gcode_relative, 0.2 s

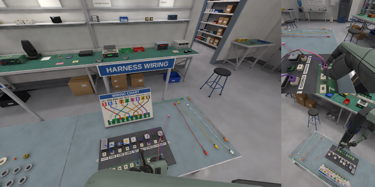R -59 -294 885, -1 -53 -85, -100 3 -1, 3, tips 19 39 148, 22 70 150, 9 54 76, -14 52 68. Base. Head -85 42. Camera 38 -83 1661, 7 -74 -67, -100 -9 0

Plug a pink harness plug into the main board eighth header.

G91 G1 X7.0 Y-2.2 Z-8.3 A-1.5 B0.3 C0.0 S0.0
